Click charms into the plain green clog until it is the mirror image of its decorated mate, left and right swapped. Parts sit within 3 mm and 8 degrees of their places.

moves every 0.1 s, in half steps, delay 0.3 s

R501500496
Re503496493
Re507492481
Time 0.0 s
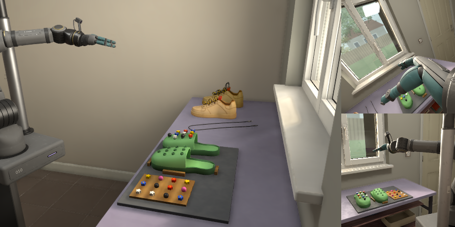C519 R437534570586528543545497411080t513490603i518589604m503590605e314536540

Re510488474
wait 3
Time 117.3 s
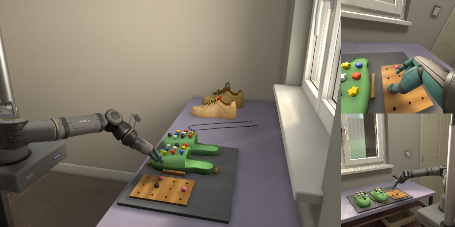C519 R488630485547581534559500419021t513515605i513563605m505536562e386584443

R496532483
hold
R501506498
hold
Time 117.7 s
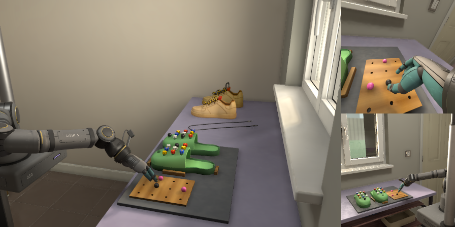C519 R484640473545582534560500420021t513515605i513563605m505536562e378587438

hold
R512510509t500505500i500495500
R521522517
R526532521t500505500i500495500
R521532517t500505500i500495500
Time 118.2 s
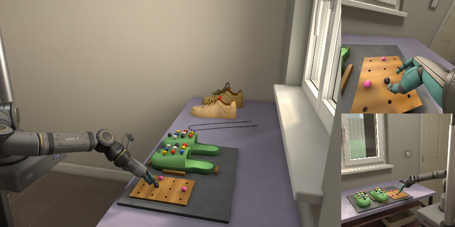C519 R483642472545582534560500420021t513515605i513563605m505536562e378588438

R512522509t500505500i500495500
Rt500505500i500495500
Rt500504500i500494500
Rt500505500i500494500
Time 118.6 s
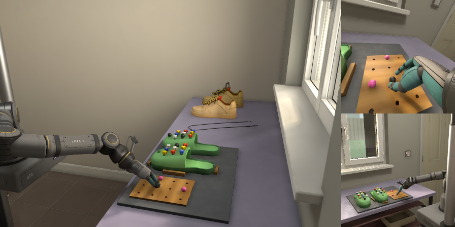C519 R487646475545583534560500420013t513521605i513558605m505536562e382590441

Rt500505500i501494500
Rt500503499i501497499
Rt500506498i501494498m500500499
Rt500510497i501490496m500500497
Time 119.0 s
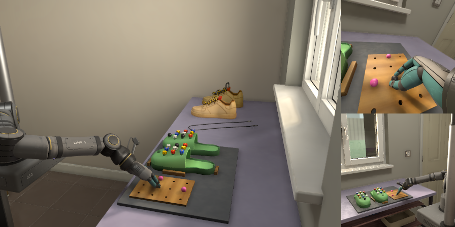C519 R487647476545582534560500420007t513524605i513552606m505536562e383591441

R500486500t500507498i501493498
R501468503t500505499i501495499m500500497
R501446520m500500497
R502434539e515472510
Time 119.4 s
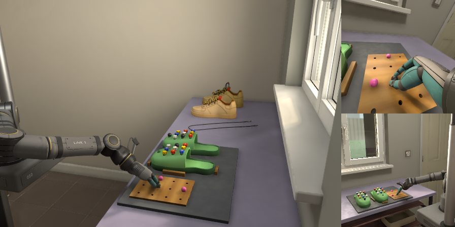C519 R488647476545582534560500420006t513525605i513551606m505536561e383591441

R502430567499500502500e529472520
R502430587e540474529
R503436602e548474536
R505442609e552478542
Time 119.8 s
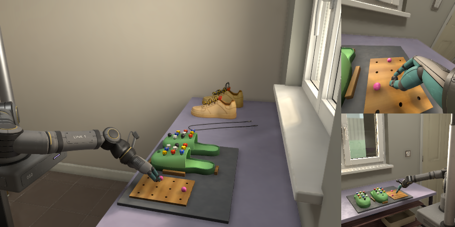C519 R488641478545582534560500420006t513525605i514551606m505537558e384588441

R503454613
R505464614
R504482611
R502504604499500502500
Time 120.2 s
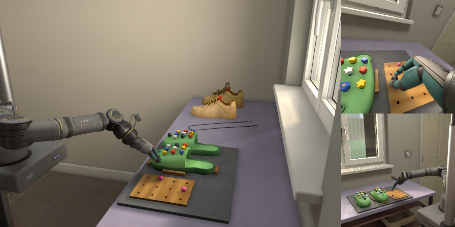C519 R488630494545583534560500420006t513525605i514551606m505537557e391583447

R502524576
R501534546e528520532
R501530520
R500520506500500500500
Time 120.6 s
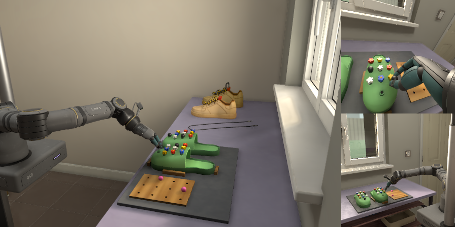C519 R488626513544583534560500420006t513525605i514551606m505537557e400581457

hold
hold
Rt502505498i500495498
hold
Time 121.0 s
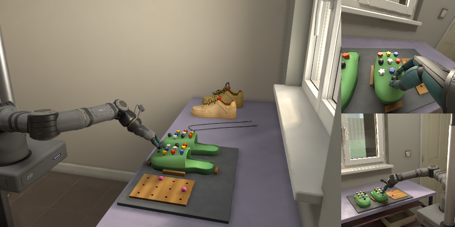C519 R489631519544584533560500420006t513525605i514551606m505537557e404584461

hold
R499502497
R499504497
R497510497
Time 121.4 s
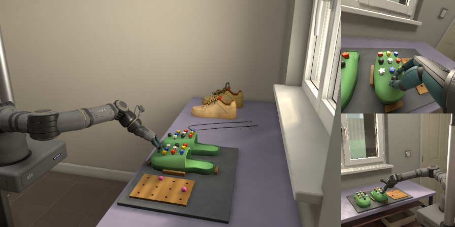C519 R489631519544584533560500420006t514525604i513551606m505537557e404584461

R498512499
hold
hold
Rt499505500
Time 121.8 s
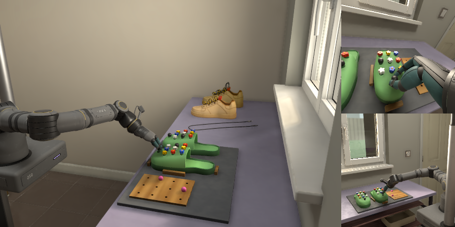C519 R488632519544584533560500420006t514525604i513551605m505537557e404584461

hold
hold
R501502498501500498500t499504499i500496499
R499502497501500496500t500501499i500499500
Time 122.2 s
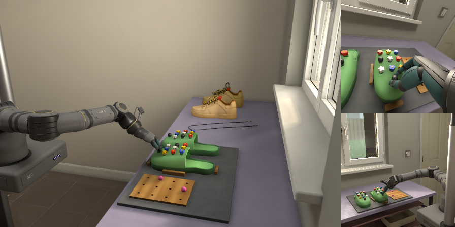C519 R488633519544583533560500420006t514525604i513551605m505537557e404585461

Rt500499500i500501500
Rt500499500i500501500
R500500500t500498500i500502500
R500496500t500497500i500503500
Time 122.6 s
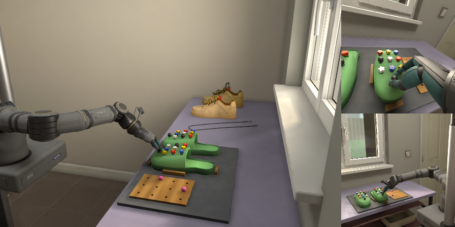C519 R488633519545583533560500420006t514525605i513551606m505537557e404585461

R499484502t500494500i500507500m500500501
R496470505t499492500i500510500m500500502
R484470519t499494500m500500504
R472478532m500499503
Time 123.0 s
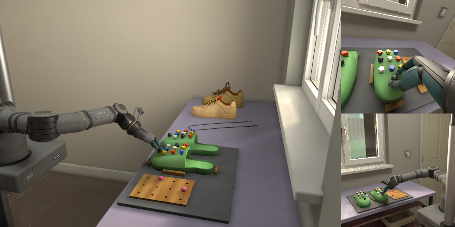C519 R488633519545583533560500420009t514523605i513553606m505536557e403585460

R473496530t499499500m500500503
R484510519
R493524508
R497530501e504522501
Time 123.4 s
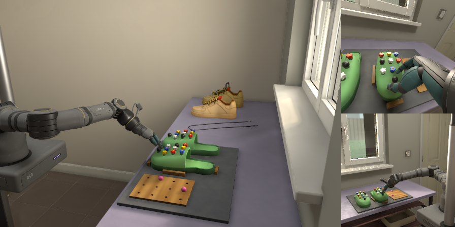C519 R486629522546582534560500420021t514516605i513563606m505536561e404582461

R497536501e504524501
R502542501e504526501
R502540501e502516501
Ri496499500
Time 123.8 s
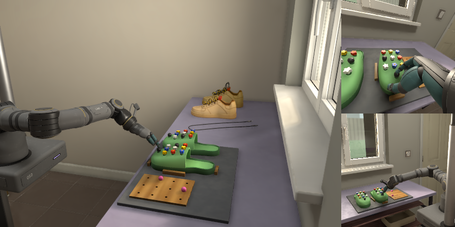C519 R484630524546582533560499420022t513516605i514564605m505536562e404583462

hold
hold
R505536504i494499501
hold
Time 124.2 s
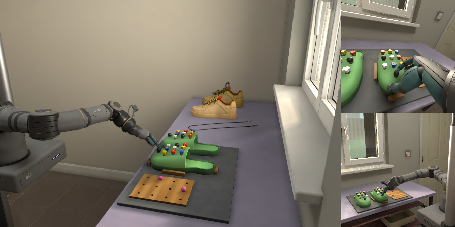C519 R483631524549581532559496420022t513516605i517564605m505536562e404584462

Ri493499501
R503532503
R503504503
R503476503i493499500
R504472501
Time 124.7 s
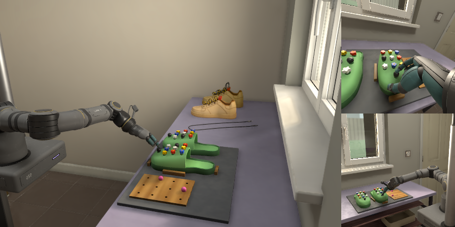C519 R484631524549581532559495420021t513516605i515563605m505536562e405584462

R501476498
R499488497i500499500
Ri501500500
hold
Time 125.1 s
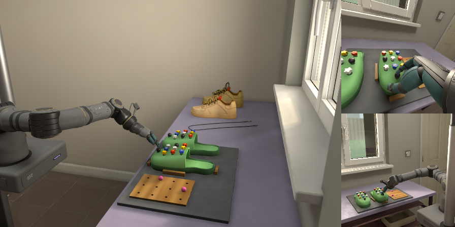C519 R484629524546582533560498420022t513516605i511564606m505536562e404582462

R498494499t500499500
R497476497t500494500i501506500
R493452495t500488500i501511500
R476426491i500511499e481470482
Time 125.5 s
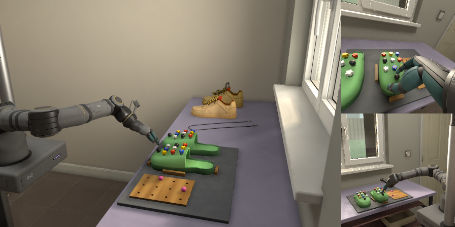C519 R484627524545583533560500420022t513516605i512564606m505536562e404582462

R458412486e473466475
R442418479e464470465
R438436478i500501500
R445460481
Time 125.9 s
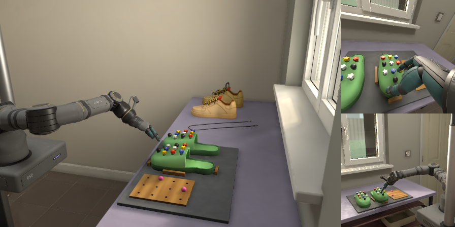C519 R483621524546582534560500420035t513507605i513573606m505536562e403579461

R458476486
R476490491
R489496496
hold
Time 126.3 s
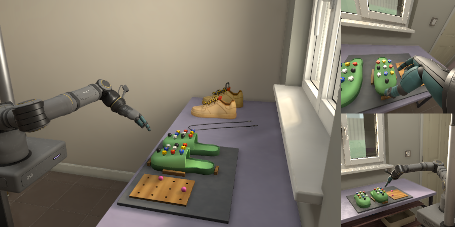C519 R473609520546582534560500420040t513504605i513576605m505536562e397574455

hold
hold
hold
hold
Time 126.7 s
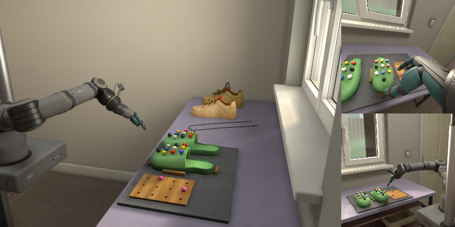C519 R470608519546582533560500420040t513503605i513575605m505536562e395573454

hold
hold
hold
hold
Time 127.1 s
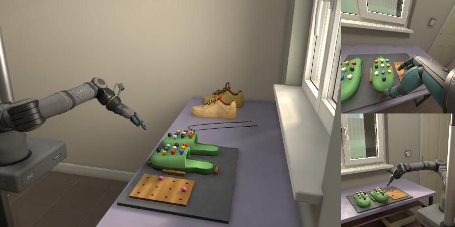C519 R470608519545583533560500420040t513503605i513575605m505536562e395573454

hold
hold
hold
hold
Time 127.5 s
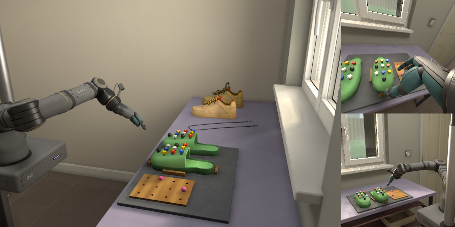C519 R470608519545583533560500420040t513503605i513575605m505536562e395573454

done
